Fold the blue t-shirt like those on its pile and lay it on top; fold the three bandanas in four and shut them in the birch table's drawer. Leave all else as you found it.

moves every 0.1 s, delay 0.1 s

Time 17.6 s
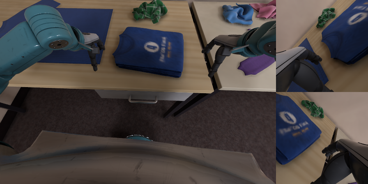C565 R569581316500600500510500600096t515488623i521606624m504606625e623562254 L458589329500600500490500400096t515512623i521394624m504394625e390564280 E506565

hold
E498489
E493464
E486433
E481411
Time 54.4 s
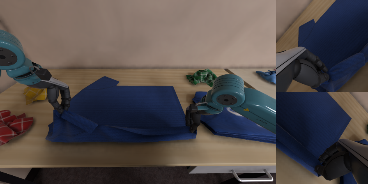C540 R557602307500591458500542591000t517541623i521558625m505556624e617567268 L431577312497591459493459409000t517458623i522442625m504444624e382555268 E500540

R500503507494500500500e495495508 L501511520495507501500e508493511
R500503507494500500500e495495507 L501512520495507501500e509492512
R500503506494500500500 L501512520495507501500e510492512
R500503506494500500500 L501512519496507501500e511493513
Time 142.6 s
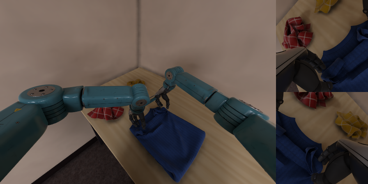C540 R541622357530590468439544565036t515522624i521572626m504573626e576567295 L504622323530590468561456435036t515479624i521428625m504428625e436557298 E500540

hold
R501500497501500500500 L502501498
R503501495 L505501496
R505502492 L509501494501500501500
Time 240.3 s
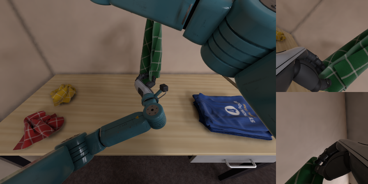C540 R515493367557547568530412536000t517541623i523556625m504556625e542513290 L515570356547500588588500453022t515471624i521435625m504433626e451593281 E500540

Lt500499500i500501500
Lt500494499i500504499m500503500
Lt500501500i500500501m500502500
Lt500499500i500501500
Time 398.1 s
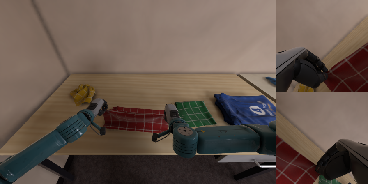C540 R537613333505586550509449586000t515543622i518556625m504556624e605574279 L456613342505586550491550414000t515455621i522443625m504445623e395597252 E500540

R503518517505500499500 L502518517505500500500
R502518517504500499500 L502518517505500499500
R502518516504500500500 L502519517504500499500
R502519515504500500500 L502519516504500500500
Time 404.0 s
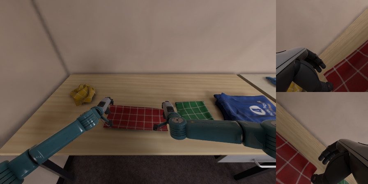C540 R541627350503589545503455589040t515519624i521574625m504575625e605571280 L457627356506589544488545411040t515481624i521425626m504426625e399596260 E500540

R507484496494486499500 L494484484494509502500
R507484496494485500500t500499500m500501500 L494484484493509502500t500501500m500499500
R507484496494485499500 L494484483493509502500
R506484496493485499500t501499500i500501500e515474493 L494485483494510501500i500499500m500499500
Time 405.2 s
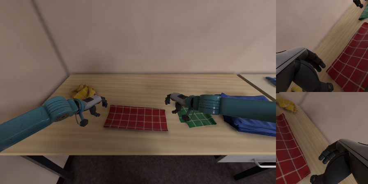C540 R547613346489596524459474587043t515517624i521576625m504576625e619550273 L451613340511596524460526412043t515482624i521424626m504424625e382577259 E500540

E493502
E471508
E439516
E406524
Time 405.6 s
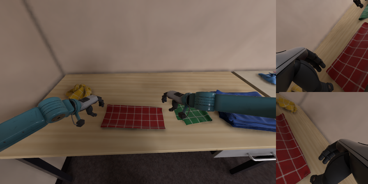C542 R534612350486596523450474583043t515517624i521576625m504576625e613549285 L440612335509596525469526409043t515482624i521424626m504424625e379576246 E494542

E380530
E365533
E364534
E377531
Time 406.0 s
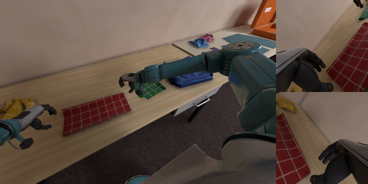C550 R465609350477596512415474545043t515517624i521576625m504576625e566546336 L392609288494596526521526406043t515482624i521424626m504424625e386573181 E463549

E404524
E439515
hold
hold
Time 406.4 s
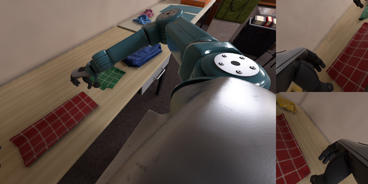C554 R426607332474596504405474514043t515517624i521576625m504576625e527544352 L378607250486596523551526418043t515482624i521424626m504424625e408571147 E443554

hold
hold
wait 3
E513499
E539496
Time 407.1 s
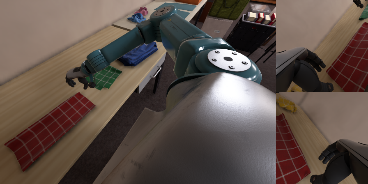C555 R426607332474596504405474514043t515517624i521576625m504576625e526544353 L378607250486596522551526418043t515482624i521424626m504424625e408571147 E443554

E574492
E605488
E625486
E631485
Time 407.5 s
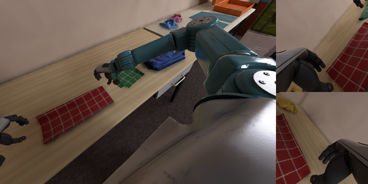C552 R471608352477596513417474549043t515517624i521576625m504576625e571545333 L395608294496596526517526405043t515482624i521424626m504424625e384572187 E465552

E622487
E598489
E563493
hold
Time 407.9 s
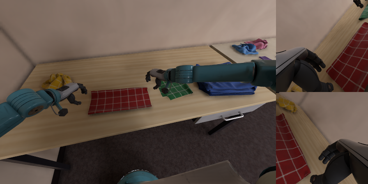C549 R529609352486596522447474581043t515517624i521576625m504576625e611546291 L436609333508596525473526407043t515482624i521424626m504424625e379573243 E492549

hold
hold
hold
hold
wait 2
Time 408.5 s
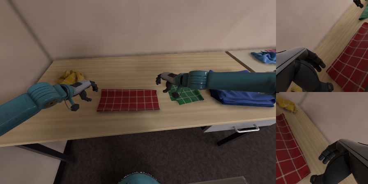C549 R534609351486596523451474583043t515517624i521576625m504576625e614546286 L440609336509596525469526409043t515482624i521424626m504424625e379573248 E494549

B498497500
B495492500
R501499499 B491485500
B486477500
B481470501
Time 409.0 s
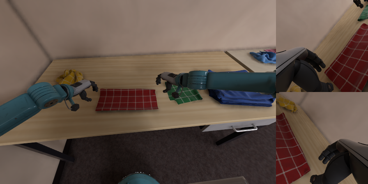C549 R535609351487597522451474583043t515517624i521576625m504576625e616546285 L440609336509596525469526409043t515482624i521424626m504424625e381573247 E494549

B478464501
B475459501
B472454501
B469450501
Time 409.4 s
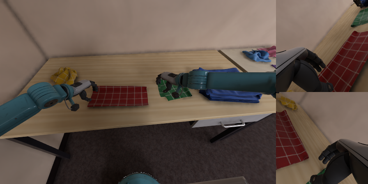C549 R535609351487597523451474583043t515517624i521576625m504576625e617546284 L440609336509596525469526409043t515482624i521424626m504424625e382573246 E494549

B466446501
B465444501
B464442501
B463441500
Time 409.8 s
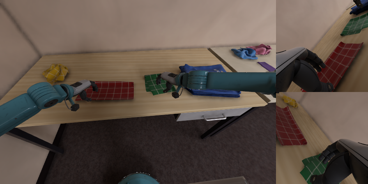C549 R535609351487596523451474583043t515517624i521576625m504576625e614546286 L440609336509596525469526409043t515482624i521424626m504424625e379573248 E494549

B463440501
B464441501
B464442501
B466445501
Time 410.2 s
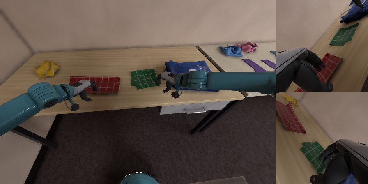C549 R534609351486596523451474583043t515517624i521576625m504576625e617546284 L440609336509596525469526409043t515482624i521424626m504424625e382573246 E494549

B468448501
B470452501
B473456500
B476461500
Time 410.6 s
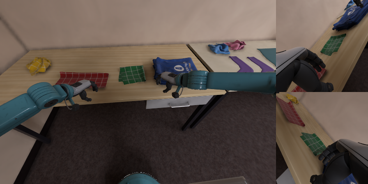C549 R534609351486596523451474583043t515517624i521576625m504576625e614546286 L440609336509596525469526409043t515482624i521424626m504424625e379573248 E494549

B480467501
B484474501
B488481500
B492487500
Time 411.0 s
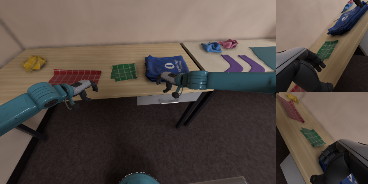C549 R534609351486596523451474583043t515517624i521576625m504576625e614546285 L440609336509596525469526409043t515482624i521424626m504424625e380573248 E494549

B496494500
hold
hold
hold
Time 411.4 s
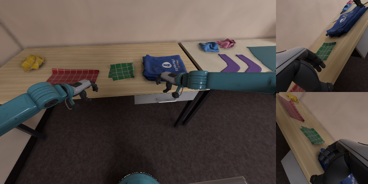C549 R535609351487596523451474583043t515517624i521576625m504576625e614546286 L440609336509596525469526409043t515482624i521424626m504424625e380573248 E494549

hold
R504505496503502501500
R508512493506504502500t500501500
R514519488509507504500t500505500i500497500m500498500
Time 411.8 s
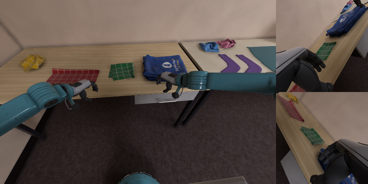C549 R536610350486596525452471583044t515517624i521576625m504576625e616550283 L440609336509596525469526409043t515482624i521424626m504424625e379573248 E494549

R517523485512509505500t500502500i500498500
R518526483513510506500t500503500i500498500
R518526483514510506500t500499500
R519527484514510506500
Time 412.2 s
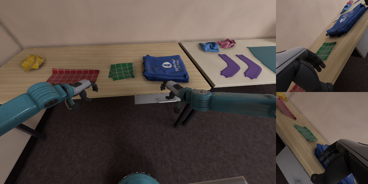C549 R543621344484588545468452582038t515521624i521574625m504574625e620563273 L440609336509596525469526409043t515482624i521424626m504424625e379573248 E494549

R518527485514509505500t500499500e501524482
R517529492513509504500t500504500i500497500m500499500
R514532499513509503500t500502500i500498500m500498500
R513536506512510503500t500503500m500499500
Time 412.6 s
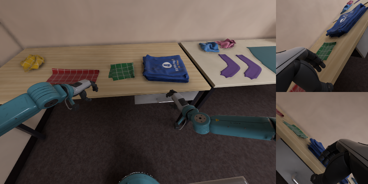C549 R550631341485578561481437575037t515521624i521572625m504574625e619574267 L440609336509596525469526409043t515482624i521424626m504424625e379573248 E494549

R512537510512510502500t500506499i500496499m500497499
R511536514510509502500t500501500i500499500m500499500e474530505
R509533515509507501500t500499500
R506524516505505501500i500502501
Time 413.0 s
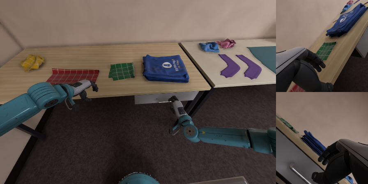C549 R555646346491567574493425566031t515525624i521570625m504571625e609587268 L440609336509596525469526409043t515482624i521424626m504424625e379573248 E494549

R502516515502502500500i500501500
R500508510
hold
hold
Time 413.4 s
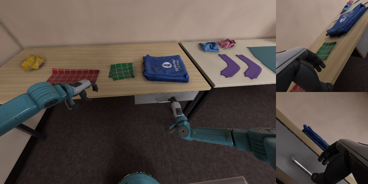C549 R556652351493564577494423564034t515523624i521571625m504572625e604590269 L440609336509596525469526409043t515482624i521424626m504424625e379573248 E494549

hold
R500502502
R500505505
R499507509
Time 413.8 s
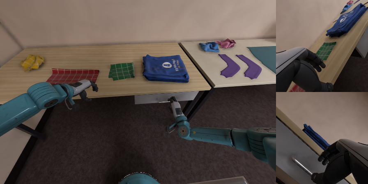C549 R556653352493564577494423564034t515522624i521571625m504572625e603590270 L440609336509596525469526409043t515482624i521424626m504424625e379573248 E494549

R499509511
R499510512
R499511512
R499511512
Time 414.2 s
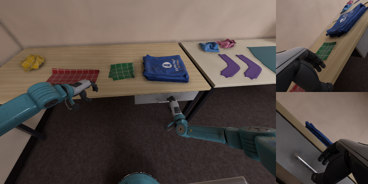C549 R555657357493564577494423564034t515522624i521571625m504572625e598593272 L440609336509596525469526409043t515482624i521424626m504424625e379573248 E494549

R499510511
R499508509
R499506507
R500503504
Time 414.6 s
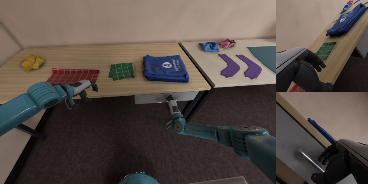C549 R555660361493564577494423564034t515522624i521571625m504572625e593595274 L440609336509596525469526409043t515482624i521424626m504424625e379573248 E494549

hold
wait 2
Rt500504500i500496500m500495500
Rt500506499m500498499
Rt500501500i500499500m500499500
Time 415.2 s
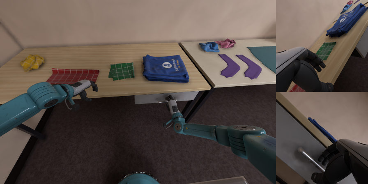C549 R555660361493564577494423564027t515526624i521568625m504569625e592595274 L440609336509596525469526409043t515482624i521424626m504424625e379573248 E494549

Rt500502500i500499500m500499500
Rt501510498i500493498m500496499
Rt500499500i500499500m500501500
Rt500506499i500495499m500498500
Rt499495501i500503501m500500501
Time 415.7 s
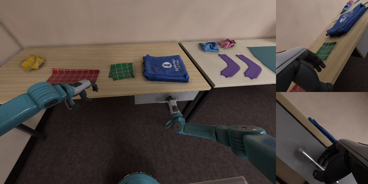C549 R555660361493564577494423564021t516530623i521565625m504568624e592595274 L440609336509596525469526409043t515482624i521424626m504424625e379573248 E494549

Rt500503500i500499500m500499500
Rt500498501i500501501m500499500
Rt500501500
Rt501510497i500494498m500496499
Rt500500501i500498500m500499500
Rt500501500i500498500
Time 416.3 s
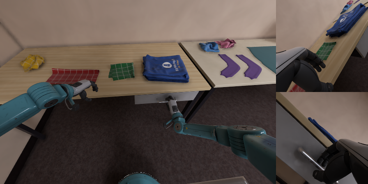C549 R555660361493564577494423564014t516534623i521562624m504565624e592595274 L440609336509596525469526409043t515482624i521424626m504424625e379573248 E494549

Rt500506499i500495499m500498500
Rt501518494i499488496m500494498
Rt501516494
Rt502518492i499485494m500494497
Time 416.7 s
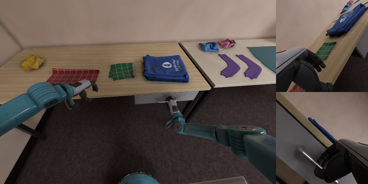C549 R555660361493564577494423564008t516538622i521560624m504562624e592595274 L440609336509596525469526409043t515482624i521424626m504424625e379573248 E494549

Rm501495498
Rt502518492i500484494m501494498
hold
hold
Rt502519492i499484494m500494498
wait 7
R499501500
hold
hold
R500501496
R500501490
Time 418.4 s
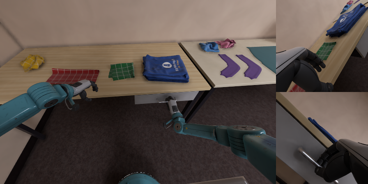C549 R555660361493564577494423564006t516539622i521560625m504561624e593595274 L440609336509596525469526409043t515482624i521424626m504424625e379573248 E494549

R501501483
R501501478
R501501476e512498493
R501501476t502517493i499483493m500493497
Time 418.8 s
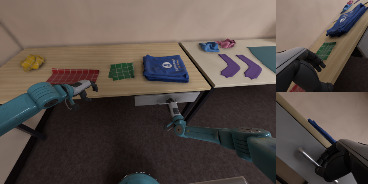C549 R556660353493564577494423564006t516540622i521560625m504561624e597595271 L440609336509596525469526409043t515482624i521424626m504424625e379573248 E494549

R501501476
R501501476
R502501476
R502501476
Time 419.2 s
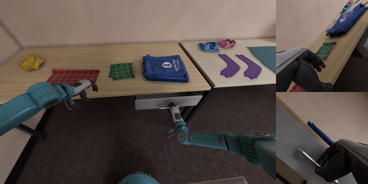C549 R556660345493564577494423564006t516539622i521560625m504561624e601594267 L440609336509596525469526409043t515482624i521424626m504424625e379573248 E494549

R502501476
R501501476
R501501475
R502501475
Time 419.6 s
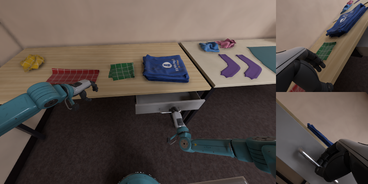C549 R557660336493564577494423564006t516539622i521560625m504561624e605594263 L440609336509596525469526409043t515482624i521424626m504424625e379573248 E494549

R502501475
R501501476e506499494
R501501476e505499494
R501501476
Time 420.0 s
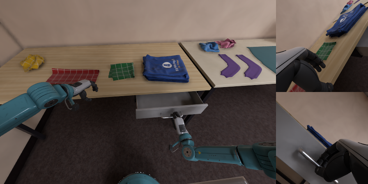C549 R558660327493564577494423564006t516539622i520560625m504561624e607594259 L440609336509596525469526409043t515482624i521424626m504424625e379573248 E494549

R502501476
R502501475
R501501476
R501501476
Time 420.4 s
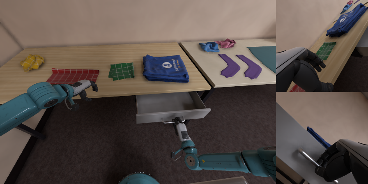C549 R559660318493564577494423564006t516540622i520560625m504561624e609594255 L440609336509596525469526409043t515482624i521424626m504424625e379573248 E494549

R501501476
R501501476
R501501480
R501501485
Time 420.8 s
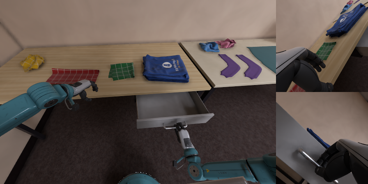C549 R560660308493564577494423564006t515539622i520560625m504561624e611594252 L440609336509596525469526409043t515482624i521424626m504424625e379573248 E494549

R500501491
hold
hold
hold
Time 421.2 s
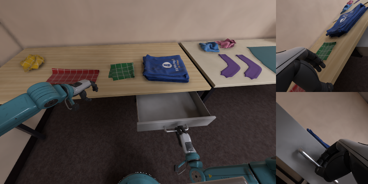C549 R560660306493564577494423564006t515540622i520560625m504561624e611594251 L440609336509596525469526409043t515482624i521424626m504424625e379573248 E494549

R500501495
R500501492
R500501488
R500501486e500500498
R501501484
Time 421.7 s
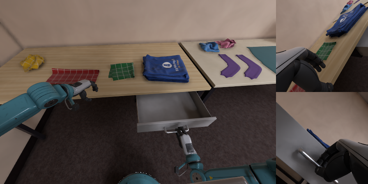C549 R560660303493564577494423563006t515540622i520560625m504561624e611594250 L440609336509596525469526409043t515482624i521424626m504424625e379573248 E494549

R501501484
R501501484
R500501484
R500501484
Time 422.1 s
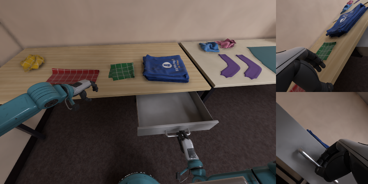C549 R561660298493564577494423564006t515540622i520560625m504561624e612594248 L440609336509596525469526409043t515482624i521424626m504424625e379573248 E494549

R501501484
R501501484t503517493i500482493
R501501484
R500501484
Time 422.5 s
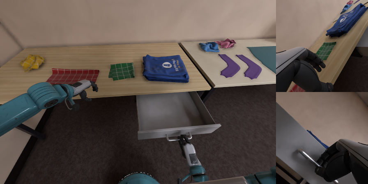C549 R561660292493564577494423563006t516539622i522560625m504561624e612594245 L440609336509596525469526409043t515482624i521424626m504424625e379573248 E494549

R500501484
R500501487
R499501490
R499501494
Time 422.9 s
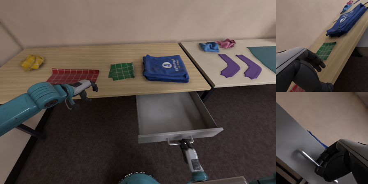C549 R562660287493564577495423563006t516539622i523560625m504561624e613595244 L440609336509596525469526409043t515482624i521424626m504424625e379573248 E494549

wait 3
Rt502511496i498487495m500495498
Rt502507498i498489496m500496498
Rt501504499i499494498m500498499
Rt500501500i501500500m500499500
Rt500500499i501501500m500501500
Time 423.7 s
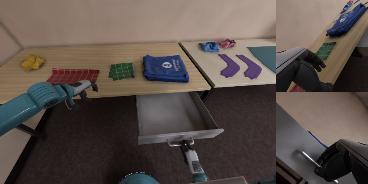C549 R562660286493564577494423564008t516538623i522561625m504562625e613595243 L440609336509596525469526409043t515482624i521424626m504424625e379573248 E494549

Rt500499500i501501500m500501500
Rt500498500i500501500m500502500
Rt500497500i500501499m500502499
R500500500i500501499m500502499
hold
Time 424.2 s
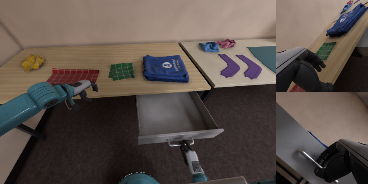C549 R562661286493564576494423564013t516536623i523564625m504565624e613595243 L440609336509596525469526409043t515482624i521424626m504424625e379573248 E494549

Rt500493501i500505500m500505501
Rt500489501i499507500m500506501
Rt500489502i499506501
hold
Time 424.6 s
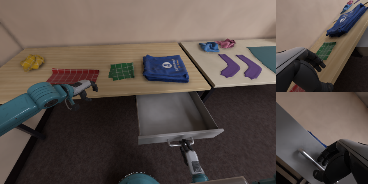C549 R562661286493564576494423564029t516527624i522571625m504571625e613595243 L440609336509596525469526409043t515482624i521424626m504424625e379573248 E494549

hold
Rt500498500i499500500
hold
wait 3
R501493494t500499500 L501500500499501500500
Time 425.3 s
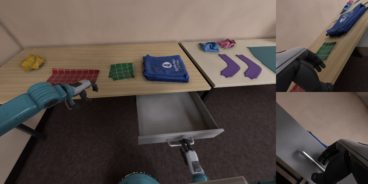C549 R562661286493564577494423564034t515523624i521571626m504571625e613595243 L440609336509596525469526409043t515482624i521424626m504424625e379573248 E494549

R501486487t500498500i500501500m500501500 L502500499499502501500
R502476485499500500500e514486500 L503500498499503501500
R501466489498499500500t500498500i500502500m500502500 L503500498499503500500
R500459498496498500500 L502500498499502500500
